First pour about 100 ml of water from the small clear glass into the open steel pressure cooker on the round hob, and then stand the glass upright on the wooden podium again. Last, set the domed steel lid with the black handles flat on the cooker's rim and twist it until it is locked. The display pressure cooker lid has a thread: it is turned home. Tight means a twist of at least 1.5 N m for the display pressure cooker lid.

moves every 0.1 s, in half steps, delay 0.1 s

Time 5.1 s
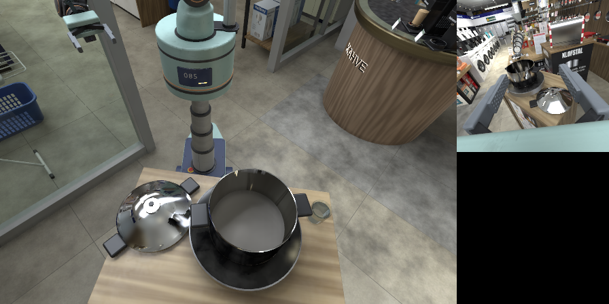C554 R414592404558507419419501442080e412502474

hold
Re493502512
Re485504531
Re477506548
Re474508556
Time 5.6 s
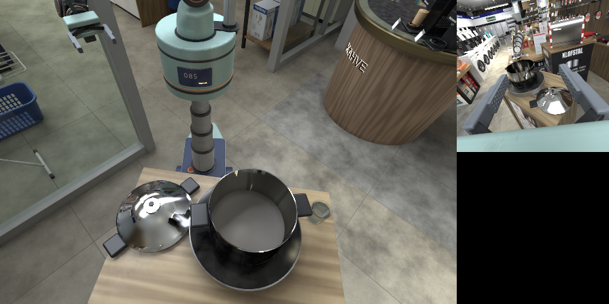C554 R414592404558507419419501442080e411503477

Re475510558
Re475512558
Re475516558
R500500503e474518560
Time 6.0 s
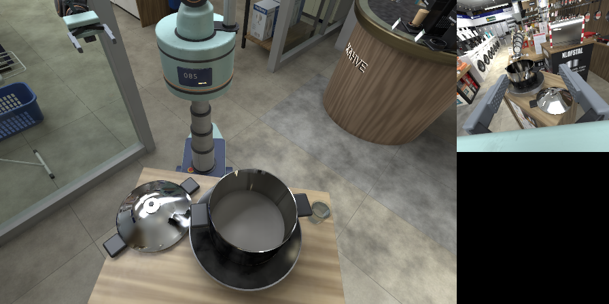C554 R414592404558507419419501442080e407504487

Re472522562
Re471524563
Re473528564
Re473534564
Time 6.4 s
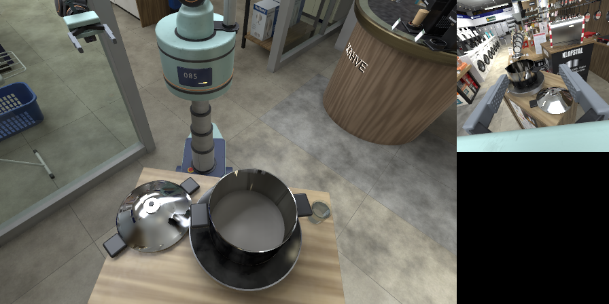C554 R414592404558507419419501442080e401508498

Re472538566
Re472542566
Re473546564
R500500500e473550564
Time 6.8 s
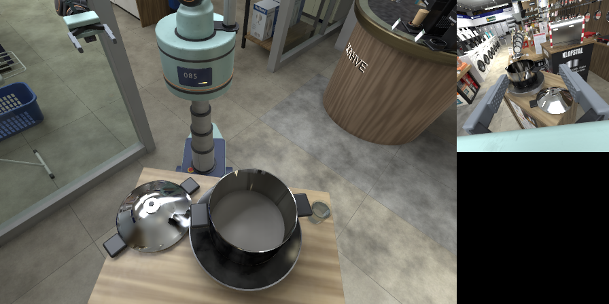C554 R414592404558507419419501442080e396515510

Re474554563
R502498501e475558561
Re478560561
Re480564555
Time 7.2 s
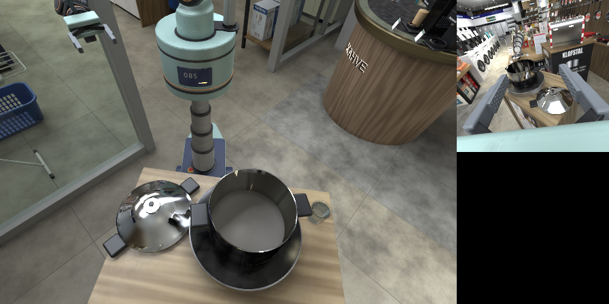C554 R414592404558507419419501442080e391524522

Re481566553
Re482568549
Re484568543
Re486566539
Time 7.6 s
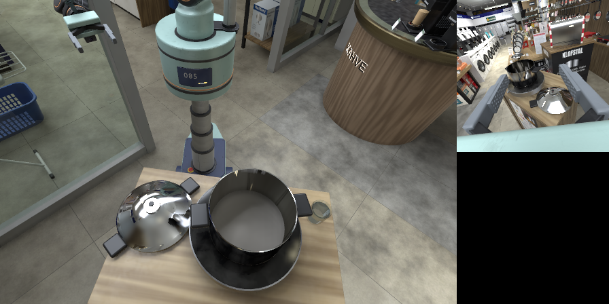C554 R414592405558507419419501442080e388536532

Re487568535
Re489566532
Re490568530
Re493564527
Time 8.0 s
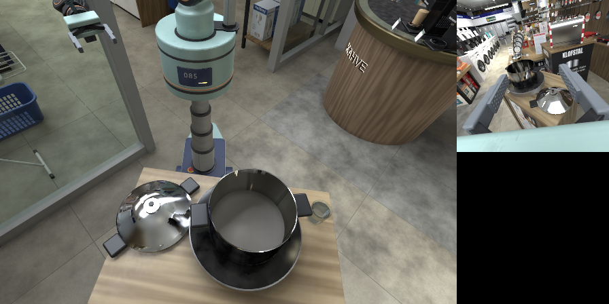C554 R414592405558507419418501442080e385548539

R502498501500498500500e492566524
Re493564520
Re495558516
R500500500e497558515
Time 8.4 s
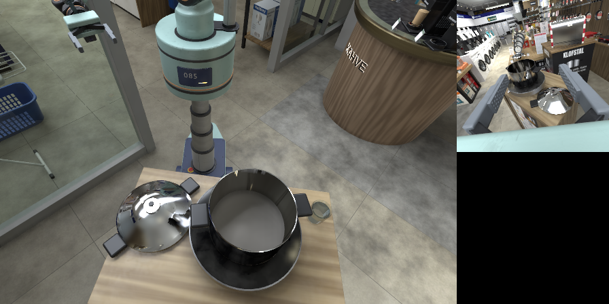C554 R414592405558507419419501441080e384560544

Re498556513
Re498562513
Re499558512
R507502498e498544506
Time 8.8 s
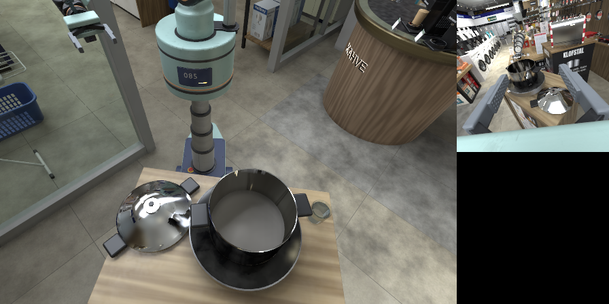C554 R414592405558507419419501442080e383571546

R518508496502500501500e498526496
R540518489503500502500
R566530481505498504500
R589540476506496505500
